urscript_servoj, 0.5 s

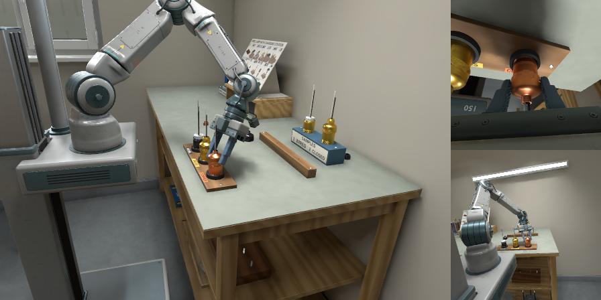R joints -26 46 -52 115 15 56 -60, 403 -157 71, -45 -22 -87, 45 -90 -1, 46. Torso joints 551. Base. Camera 215 -931 432, 25 89 -39, 97 -26 2
servoj([-0.4586, 0.7972, -0.9131, 2.0067, 0.2641, 0.9825, -1.0495])
rq_move(149)
set_torso([0.551])
set_base([0.000, 0.000, 0.0000])

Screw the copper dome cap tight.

servoj([-0.2395, 0.9091, -0.9678, 1.8919, 0.6410, 1.3420, -0.5385])
rq_move(172)
set_base([0.000, 0.000, -0.0008])
